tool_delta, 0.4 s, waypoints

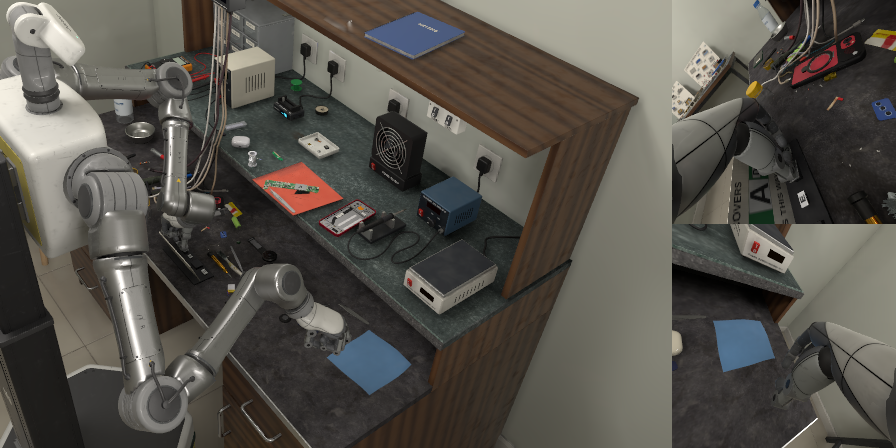R 79 1207 1024, 0 100 0, 100 0 -9, 8, tips 17 33 122, 19 68 124, 7 47 80, -11 44 71. L -339 1327 1479, -11 99 -6, 64 3 -77, 2, tips 17 -37 122, 19 -63 124, 7 -48 72, -11 -44 65. Base. Camera 1341, 5 63 77, 100 -9 0

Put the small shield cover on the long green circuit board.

R500500500500500499501t500499500i500500500m500500500r500500500 L498500489500500500498t500498500i501503499m500500500r500500500 B500500500
